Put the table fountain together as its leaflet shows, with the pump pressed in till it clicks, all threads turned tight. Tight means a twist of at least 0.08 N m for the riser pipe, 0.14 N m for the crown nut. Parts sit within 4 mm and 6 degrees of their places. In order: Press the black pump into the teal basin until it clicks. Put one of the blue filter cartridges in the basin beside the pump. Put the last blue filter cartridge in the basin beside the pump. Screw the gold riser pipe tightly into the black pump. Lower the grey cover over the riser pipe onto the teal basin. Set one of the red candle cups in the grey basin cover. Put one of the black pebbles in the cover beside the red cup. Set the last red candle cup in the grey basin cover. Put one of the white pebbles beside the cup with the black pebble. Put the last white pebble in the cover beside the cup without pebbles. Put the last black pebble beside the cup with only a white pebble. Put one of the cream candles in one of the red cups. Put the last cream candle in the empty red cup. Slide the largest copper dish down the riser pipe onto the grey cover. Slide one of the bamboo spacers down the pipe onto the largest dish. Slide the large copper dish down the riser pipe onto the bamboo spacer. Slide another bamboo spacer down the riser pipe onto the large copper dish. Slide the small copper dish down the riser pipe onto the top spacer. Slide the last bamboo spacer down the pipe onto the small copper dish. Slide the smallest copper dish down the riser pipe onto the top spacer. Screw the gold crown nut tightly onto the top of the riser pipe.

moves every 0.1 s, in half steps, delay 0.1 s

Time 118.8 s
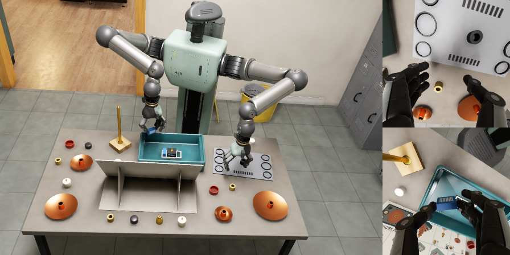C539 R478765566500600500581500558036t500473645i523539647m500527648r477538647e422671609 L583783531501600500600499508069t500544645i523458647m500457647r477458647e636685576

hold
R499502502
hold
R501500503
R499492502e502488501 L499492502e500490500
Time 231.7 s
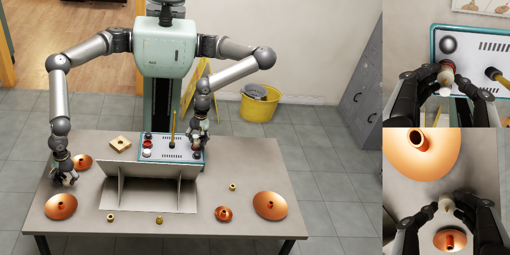C539 R391794500500600500402500520029t500479644i523517645m500526647r477518645e379687565 L535773558501600500400501495030t500524645i523482646m500476647r477482646e595664578

Rt500512496i500495499m500487497r500495499
Rt500509497m500485496
Rt500507498i500499500m500488497r500499500
Rt500505500i500501501m500489498r500501501 L500504502
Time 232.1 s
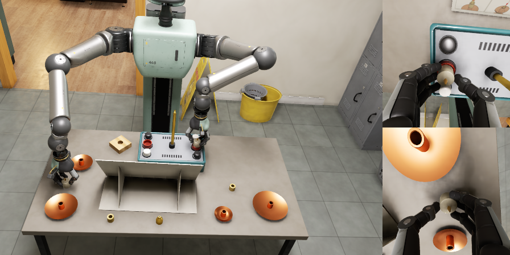C539 R391794500500600500402500520029t500480643i523515645m500527647r477515644e379687565 L535773558501600500400501495030t500524645i523482646m500476647r477482646e595664578

Rt500503500r500502501 L500512502
Rt500503500i500502501m500490498r500502501 L500518502e495504494
Rt500502499i500502500m500492498r500503500 L500516500
Rt500501500i500503501r500503501 L500512500
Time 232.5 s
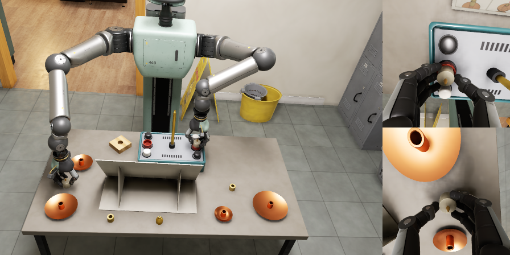C539 R391794500500600500402500520030t500478645i523516646m500526647r477517645e379687565 L535775558501600500400501495030t500524645i523482646m500476647r477482646e594664577

Rt500501500m500494499r500503501
Rm500494499
Ri500501500
Rt500502499i500501500m500495499r500501500
R502496502t500501499i500502500 Lt500497499m500504498
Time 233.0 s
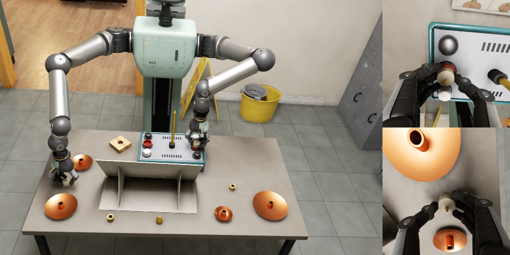C539 R391794500500600500402500520031t500476645i523519646m500525647r477519646e379687565 L535776558501600500400501495030t500524645i523482646m500476647r477482646e594665577

R505482508m500496499r500501500 Lt500499500m500501500
R512468517t500503499i500501500m500494499 L500500502t500501500m500499500
R529460538500498500500t500506498i500498499m500493498r500498499 L500498502i500499500r500499500
R551462558500496500500t500510497i500496499m500491498r500496499 L500494502t500501500i500498500m500499500r500498500
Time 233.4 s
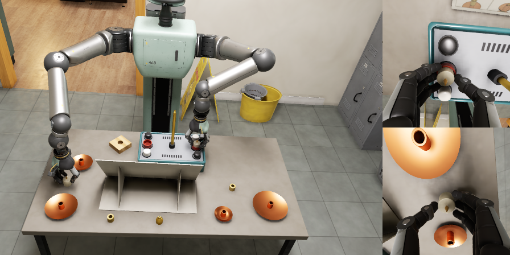C539 R393789503500600500402500520031t500476645i523520646m500524647r477520646e375683567 L535776558501600500400501495032t500524645i523482646m500474647r477482646e594665577

R573466572500494500500t500512497i500495499m500491498r500496499 L502482502t500502500i500498500m500499500r500498500
R589470578502492500500m500490497 L502474502t500504500i500496500m500496500r500496500
R599472577502492500500t500508498m500491498 L500484502t500507500i500491501m500494500r500491501
R605472573500490500500t500504499i500501500m500491498r500501500e513480493 Lt500509500i500488501m500492500r500488501
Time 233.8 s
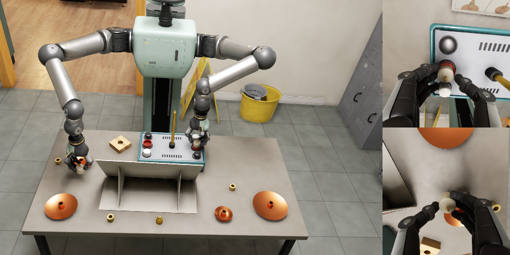C539 R410782518500600500401500515029t500479644i523516645m500526647r477516645e371679571 L535772558500600500400500495037t500527645i523479646m500472647r477479646e595663578

R607474569502490500500t500502500i500502501m500492498e525478484 Lt500511500i500486501m500490500r500486501
R609474569502490500500t500501500i500503501r500503501e534480477 Lt500512499i500486500m500489499r500486500
R610474566502488500500t500501500i500503501m500493498 Lt500511500i500488500m500490499r500488500
R612474566502488498500t500501500 Lm500495500
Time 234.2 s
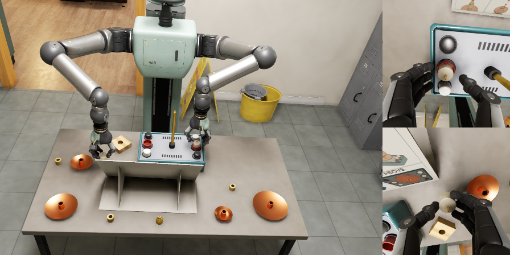C539 R433776532499600500400500508030t500477645i523517646m500525647r477518646e378674567 L535772558501600500400501495060t500539645i523463647m500461647r477463647e595663578

R610474566502490498500t500501499i500502500m500495499e563478466 Lm500498500
R606470565500490500500r500501500e579460467
R608464565500490500500t500501499e588454470
R604464563502492500500t500502499m500494499e586466474
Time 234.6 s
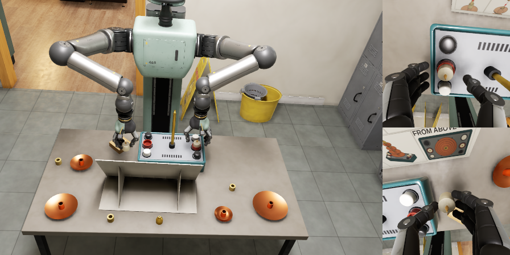C539 R456769546500600500400500499031t500476645i523519646m500525647r477519646e394667560 L535772558501600500400501495069t500544645i523458647m500457647r477458647e595663578

R593466554502492498500t500506499i500498500m500493499r500499500e579476481
R570480540500494498500t500510497i500497499m500492498r500497499
R536512523i500496499m500491498
R511536509t500508498i500498500m500492498
